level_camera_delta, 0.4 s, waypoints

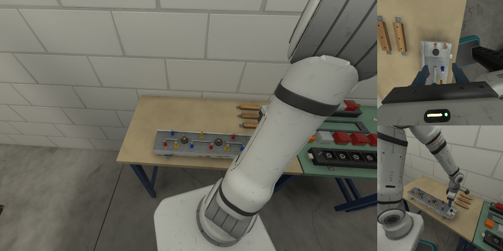R 318 565 404, 0 100 0, 9 0 -100, 60. Base. Head -15 52. Camera 747, 0 78 62, 100 0 0

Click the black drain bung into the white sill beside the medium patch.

R492469489500500500500 B500500500 E500500
